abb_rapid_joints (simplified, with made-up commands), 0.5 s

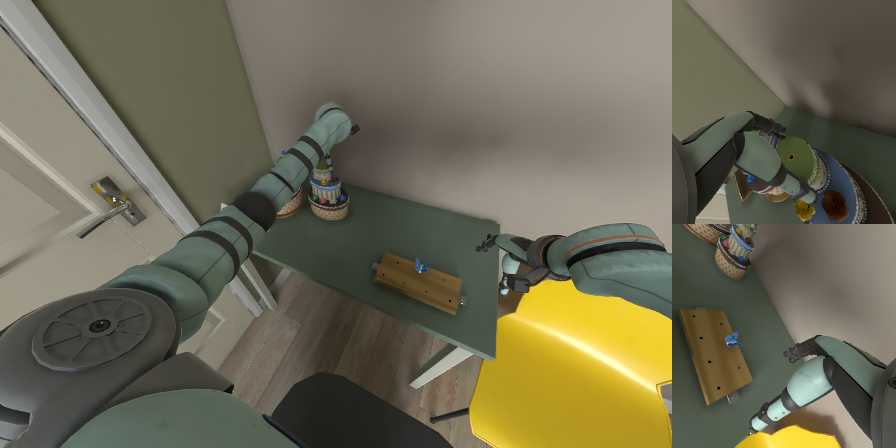R joints 74 63 -67 124 75 -78 80, 472 -114 174, 1 0 -100, 90 43 1, 81, tips 13 -11 103, 18 88 105, 3 89 106. L joints 64 34 -16 58 43 -118 116, 668 391 177, 11 1 -99, -34 -94 -5, 81, tips 13 8 104, 21 -86 105, 5 -87 105. Torso joints 255. Base. Head 27 42. Camera 128 38 580, 58 34 -74, 45 -89 -5
T_ROB_R: MoveAbsJ [74.1,62.5,-66.6,123.6,75.5,-77.6,80.2], v10, fine, tool0;
T_ROB_R: g_MoveTo 80.6;
T_ROB_R: Set_thumb [12.9,-10.6,103.2];
T_ROB_R: Set_index [17.7,87.8,104.7];
T_ROB_R: Set_middle [3.3,89.2,105.6];
T_ROB_L: MoveAbsJ [63.7,34.1,-16.2,58.2,43.3,-118.2,115.9], v10, fine, tool0;
T_ROB_L: g_MoveTo 80.6;
T_ROB_L: Set_thumb [13.2,8.4,104.0];
T_ROB_L: Set_index [20.6,-86.4,105.3];
T_ROB_L: Set_middle [4.9,-87.3,105.2];
Set_torso [254.8];
Set_base [0.0,0.0,0.0];
Set_head [27.0,41.6];

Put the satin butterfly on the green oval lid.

T_ROB_R: Set_thumb [12.9,-10.6,103.3];
T_ROB_R: Set_index [17.7,88.4,104.7];
T_ROB_R: Set_middle [3.3,89.3,105.6];
T_ROB_L: MoveAbsJ [65.5,34.2,-14.2,58.9,44.5,-122.1,115.7], v60, fine, tool0;
T_ROB_L: Set_thumb [13.2,8.3,104.0];
T_ROB_L: Set_index [20.5,-86.4,105.5];
T_ROB_L: Set_middle [4.8,-87.5,105.1];
Set_base [-0.1,-0.1,0.0];
Set_head [26.9,41.7];
